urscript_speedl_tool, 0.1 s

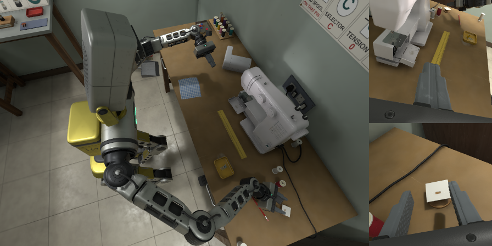R 443 856 29, 81 47 -34, -38 0 -92, 48. L 164 719 726, 48 34 -81, -86 0 -51, 0. Base. Camera 923, 1 89 45, 100 -1 0

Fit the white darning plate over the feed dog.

speedl(in_tool([0.003, -0.001, 0.013, -0.02, -0.01, 0.03]), a=5) # right
rq_move(143) # right
speedl(in_tool([0.000, 0.000, 0.000, 0.00, 0.00, 0.00]), a=5) # left
rq_move(255) # left
set_base([0.000, 0.000, 0.00])
